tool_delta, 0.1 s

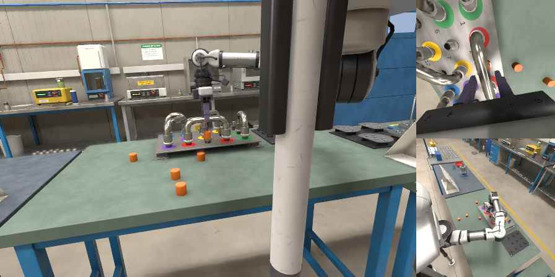R -19 176 887, 1 100 1, 16 0 -99, 41. Base. Camera 313, -2 29 96, 100 6 0

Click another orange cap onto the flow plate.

R499505476500500500500 B500500500
